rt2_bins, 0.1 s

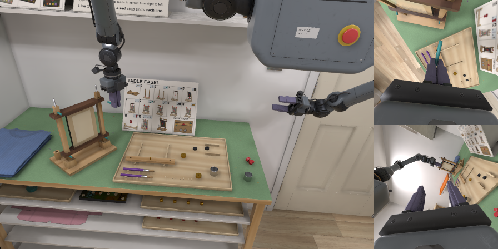R 324 -70 1106, -13 99 10, 48 15 -86, 56. L 182 641 1104, 0 0 -100, 86 -51 0, 7. Base. Camera -726 264 1593, 85 6 -52, 10 -99 5

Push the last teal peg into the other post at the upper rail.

0 128 128 128 128 128 128 103 130 133 129 128 128 128 255 128 128 128
